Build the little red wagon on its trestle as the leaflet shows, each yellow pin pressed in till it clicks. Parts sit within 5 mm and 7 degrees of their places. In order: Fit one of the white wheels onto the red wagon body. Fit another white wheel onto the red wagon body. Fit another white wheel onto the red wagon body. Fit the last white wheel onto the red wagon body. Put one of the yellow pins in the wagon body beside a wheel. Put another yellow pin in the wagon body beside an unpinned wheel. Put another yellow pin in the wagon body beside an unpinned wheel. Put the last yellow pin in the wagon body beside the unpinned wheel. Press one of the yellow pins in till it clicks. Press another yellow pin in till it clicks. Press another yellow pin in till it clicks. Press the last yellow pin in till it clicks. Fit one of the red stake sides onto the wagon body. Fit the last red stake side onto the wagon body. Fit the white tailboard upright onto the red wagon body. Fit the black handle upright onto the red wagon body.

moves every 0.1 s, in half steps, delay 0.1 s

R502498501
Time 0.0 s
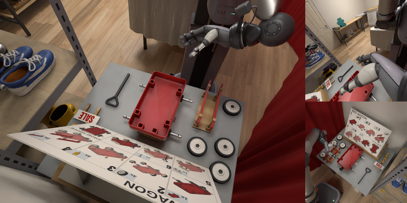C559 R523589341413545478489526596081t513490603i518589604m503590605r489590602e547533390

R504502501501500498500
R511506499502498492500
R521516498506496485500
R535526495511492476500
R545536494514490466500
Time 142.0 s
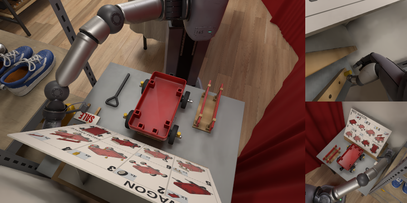C559 R417653288484595473489471405014t512520604i513558606m506537562r491534555e464595381

hold
hold
hold
Rt500504500i500495500
Rt500505500i500494500
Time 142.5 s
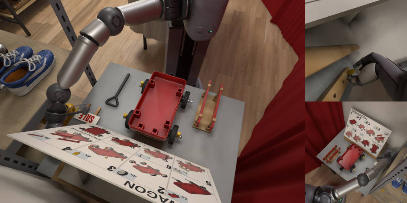C559 R417656287484595473489471405014t512520604i513558606m506537562r491534555e464597381

Rt500505500i500494500
Rt500504500i501493500
Rt500504500i501493500
Rt500504500i501493500
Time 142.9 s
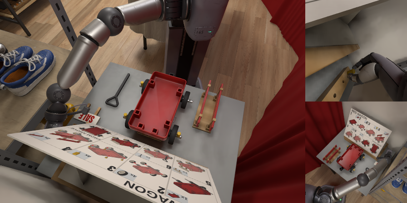C559 R417656288484595473489471405006t512526604i513551606m506537562r491534555e464597381

Rt501502499i501496498
Rt501506498i501492497m500500499r500500499
Rt501511496i502489495m500500497r500500497
Rt501512496
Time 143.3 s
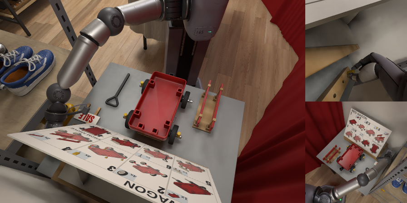C559 R417655287484595473489471405003t513526605i514548606m506537562r491534555e464597381

Rt501512496i502489496m500500497r500500498
Rm500500497r500500498
Rr500500498
Rt501511497m500500497r500500498
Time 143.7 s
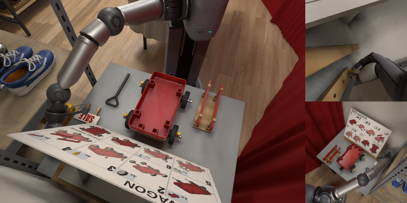C559 R417656288484595473489471405002t513528604i514548606m506537558r491534552e464597381

hold
Rm500500498r500501498
Rm500500498r500501498
hold
R504492501
R502484501m500501498r500501499
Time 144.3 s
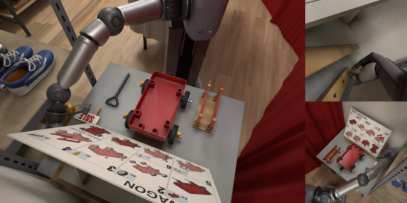C559 R417656288484595473489471405002t513528604i514548606m506537554r491535548e464597381

R501474502
R501466502
R501460502
R504460501
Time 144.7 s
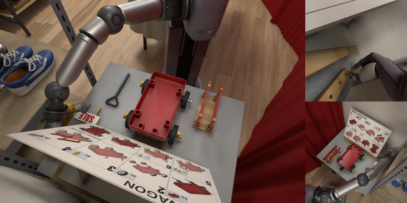C559 R417652288484595473489471405003t513528604i514548606m506538552r491536547e464595381

R504466501
R504476501
R501486502
hold
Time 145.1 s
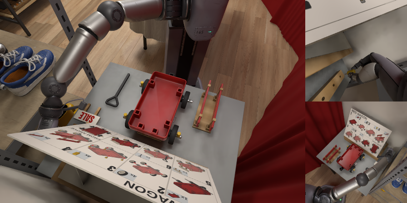C559 R417647288484595473489471405003t513528604i514548606m506538552r491536547e465592381

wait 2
R502496501
R502490501t502512496
R502480501e501486498
R501464502e501468498
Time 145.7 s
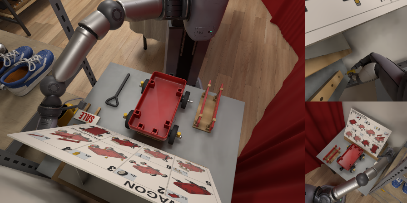C559 R417646288484595473489471405003t513528604i514548606m506538552r491536547e465591381

R503448503e501454498
R503442503e502450501
R504442501e500452500
R502444501e501454498
